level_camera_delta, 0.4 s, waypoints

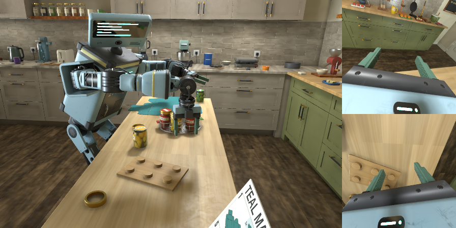R 71 415 979, 1 100 0, 98 -1 19, 80. L 225 302 1550, 90 27 -34, -36 0 -93, 94. Base. Camera 553, 0 32 95, 100 -1 0

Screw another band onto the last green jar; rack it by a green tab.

R500500500500500500500 L500500500 B497443405
